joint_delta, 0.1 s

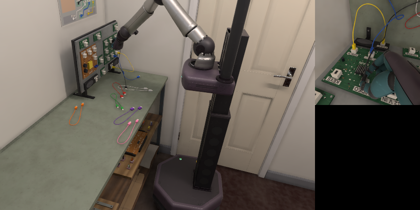R joints 20 51 -4 83 87 -17 107, 674 -353 1135, 72 -69 -5, -8 -2 -100, 4, tips 17 33 124, 16 60 125, 7 45 62, -10 43 56, -22 42 51. Torso joints 864. Base. Camera 144 1252 1667, 9 -84 -53, -99 -15 7

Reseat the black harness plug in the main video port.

R501506505487514500482496t499525490i505475488r499500500l501499501 B500500500
